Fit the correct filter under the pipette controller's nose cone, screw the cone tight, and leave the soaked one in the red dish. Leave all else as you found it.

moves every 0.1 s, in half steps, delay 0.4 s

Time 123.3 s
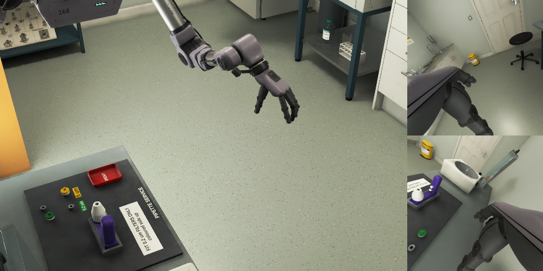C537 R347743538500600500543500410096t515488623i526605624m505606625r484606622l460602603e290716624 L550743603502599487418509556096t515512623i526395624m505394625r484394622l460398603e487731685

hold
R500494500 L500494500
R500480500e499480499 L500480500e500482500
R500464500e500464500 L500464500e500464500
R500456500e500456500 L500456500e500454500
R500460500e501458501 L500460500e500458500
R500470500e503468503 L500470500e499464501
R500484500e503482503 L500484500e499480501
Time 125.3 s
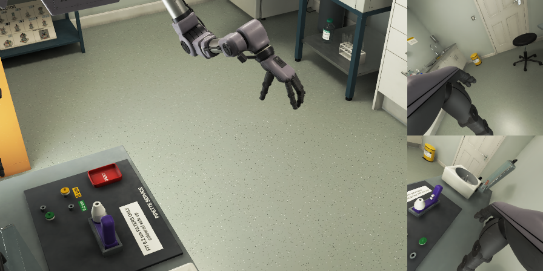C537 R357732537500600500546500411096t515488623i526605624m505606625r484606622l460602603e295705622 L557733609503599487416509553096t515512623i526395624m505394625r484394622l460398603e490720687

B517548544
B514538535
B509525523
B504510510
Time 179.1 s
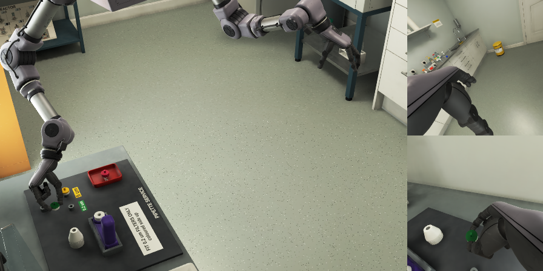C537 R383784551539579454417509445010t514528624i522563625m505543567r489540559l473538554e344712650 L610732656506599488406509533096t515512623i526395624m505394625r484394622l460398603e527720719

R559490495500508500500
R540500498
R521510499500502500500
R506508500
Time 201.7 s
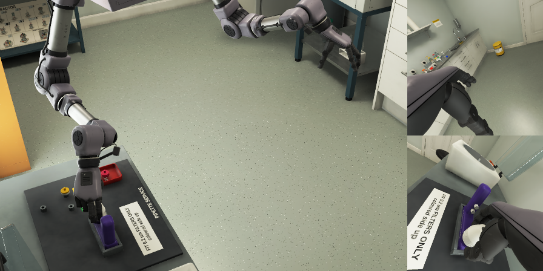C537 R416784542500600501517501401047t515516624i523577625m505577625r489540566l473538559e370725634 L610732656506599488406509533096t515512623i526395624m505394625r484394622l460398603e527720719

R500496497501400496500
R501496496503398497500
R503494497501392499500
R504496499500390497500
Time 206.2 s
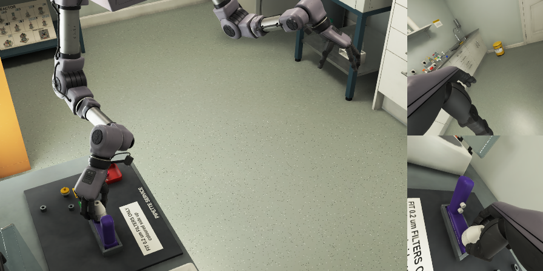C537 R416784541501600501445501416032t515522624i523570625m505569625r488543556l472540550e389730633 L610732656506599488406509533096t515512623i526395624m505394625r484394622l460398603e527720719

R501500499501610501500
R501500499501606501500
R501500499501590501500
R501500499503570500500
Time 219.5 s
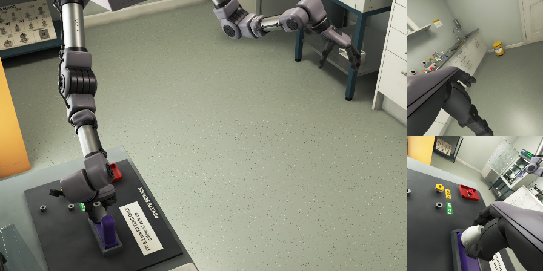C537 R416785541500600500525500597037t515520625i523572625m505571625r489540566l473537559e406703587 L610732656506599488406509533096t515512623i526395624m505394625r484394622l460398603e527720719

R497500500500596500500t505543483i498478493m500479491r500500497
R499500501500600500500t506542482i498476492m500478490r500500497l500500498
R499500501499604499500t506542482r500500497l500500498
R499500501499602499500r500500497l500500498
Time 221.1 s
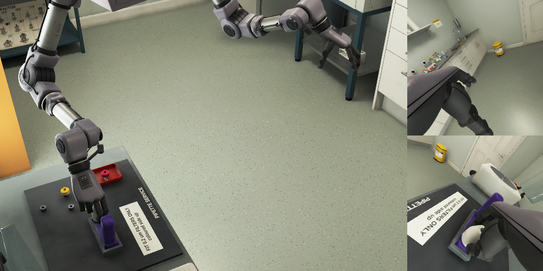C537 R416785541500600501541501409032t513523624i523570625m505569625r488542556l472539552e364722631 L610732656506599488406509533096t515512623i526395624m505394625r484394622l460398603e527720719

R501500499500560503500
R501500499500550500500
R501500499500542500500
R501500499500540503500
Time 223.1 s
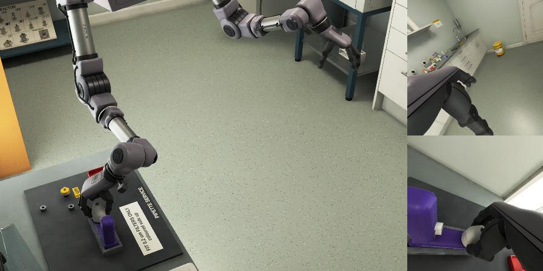C537 R416785541500600500400500501032t512523624i523570625m505569625r488543555l472540551e410723615 L610732656506599488406509533096t515512623i526395624m505394625r484394622l460398603e527720719

R501498501500516500500
R501500501500514500500t514542481
R500500500500498500500
hold
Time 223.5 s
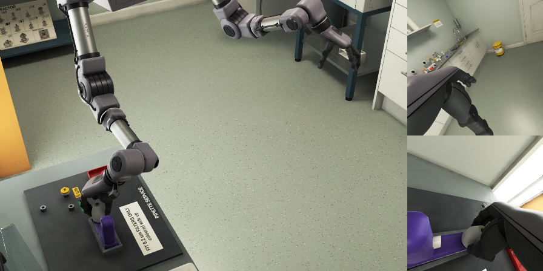C537 R416785541500600500404500527032t511523624i523570625m505569625r488543555l472540551e413719608 L610732656506599488406509533096t515512623i526395624m505394625r484394622l460398603e527720719

hold
hold
hold
Rt511533489i498482495m500483493
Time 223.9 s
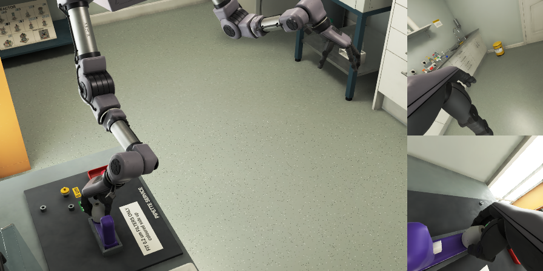C537 R416785541500600500405500532031t510523624i523570625m505569625r488543555l472540551e414718607 L610732656506599488406509533096t515512623i526395624m505394625r484394622l460398603e527720719

Rt504512498i499494499m500494498
Rt500499500i500501500m500500501
Rm500501500
Rt501500500i500501500
Rt501500500i500501500m500500499
R500492500500496500500t501498500i500503500m500502500
R500482500500488500500t502494500i501507500m500506500r500499503l500499502
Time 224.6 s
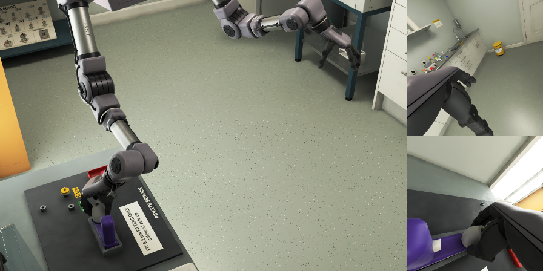C537 R416785541500600500405500531034t510521624i523571625m505570625r488543555l472540551e414719608 L610732656506599488406509533096t515512623i526395624m505394625r484394622l460398603e527720719

R500470500500478500500t504491499i501510500m500511499r500499505l500499504
R500460500500468500500t503491500i501511500m500511500r500500506l500499505
R500448503500458500500t502492500i501511500m500511500r500499506l500499505
R500438508496452499500t501492500i501510500m500509500r500499505l500499504
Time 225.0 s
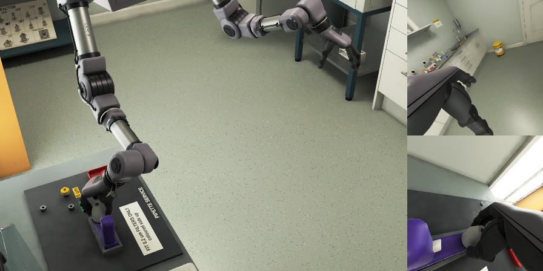C537 R416784541500600500405500530038t511520624i523573625m505572625r488543555l472540551e414719608 L610732656506599488406509533096t515512623i526395624m505394625r484394622l460398603e527720719

R497436525482454495500t501494500m500505500r500498504l500499503
R492440547468458492500i500502500l500499502
R488448559459464489500i500499500
R489450561456468486500i500498500r500500501
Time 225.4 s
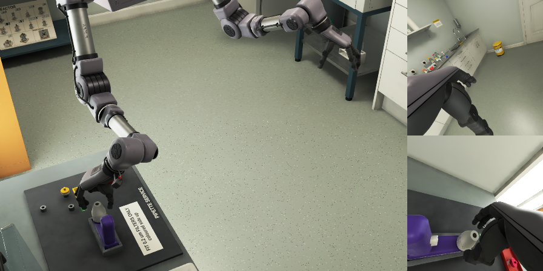C537 R416776541500600500400500508060t514510624i524585625m505584625r488542562l473539556e409723614 L610732656506599488406509533096t515512623i526395624m505394625r484394622l460398603e527720719

R490454554459470486500
R491460548466474488500i500499500
R492466541470478490500
R494474534475482491500
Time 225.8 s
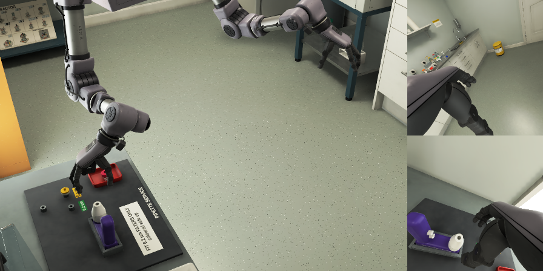C537 R415763549508598480403503476071t515504624i525591625m505589625r489540565l473537559e395730633 L610732656505599488406509533096t515512623i526395624m505394625r484394622l460398603e527720719

R497480525479486493500
R495484518485490495500
R498492510492496497500
hold
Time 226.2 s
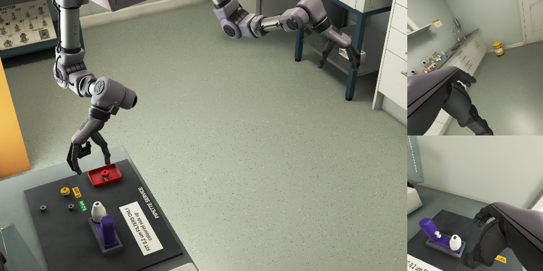C537 R414753558522588458410502456071t515504624i524590625m505589625r489540566l473537559e382730656 L610732656505599488406509533096t515512623i526395624m505394625r484394622l460398603e527720719

hold
hold
hold
hold
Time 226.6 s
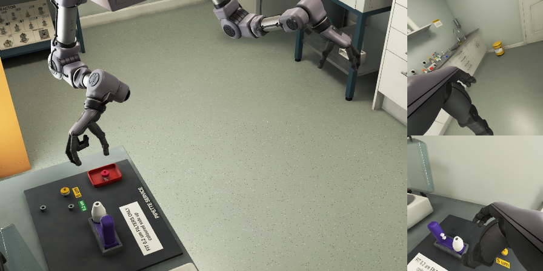C537 R413749562529582450414500450070t515504624i524590625m505589625r489540566l473537559e377728665 L610732656506599488406509533096t515512623i526395624m505394625r484394622l460398603e527720719

hold
hold
hold
hold
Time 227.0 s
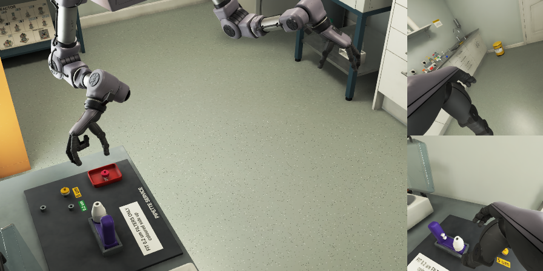C537 R413749562529582450413500450070t515504624i524590625m505589625r489540566l473537559e377728665 L610732656506599488406509533096t515512623i526395624m505394625r484394622l460398603e527720719

hold
hold
hold
hold
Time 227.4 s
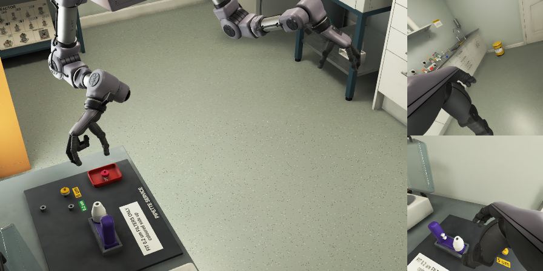C537 R413749562529582450413500450070t515504624i524590625m505589625r489540566l473537559e377728665 L610732656506599488406509533096t515512623i526395624m505394625r484394622l460398603e527720719

done
